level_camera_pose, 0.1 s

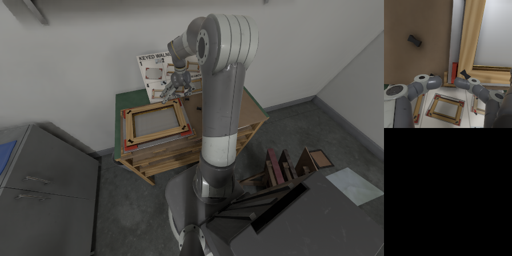R -59 564 622, 0 100 0, -95 0 -31, 23, tips 0 -24 158, 30 124 157, 0 22 160, -30 125 157. Base. Head -29 56. Camera 663, 0 83 56, 100 0 0
R485641406500600500405500469023t500500500i500500500m500500500r500500500 B500500500 E500500

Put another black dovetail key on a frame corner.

R490641404500600500400500506023r500500501 E500499
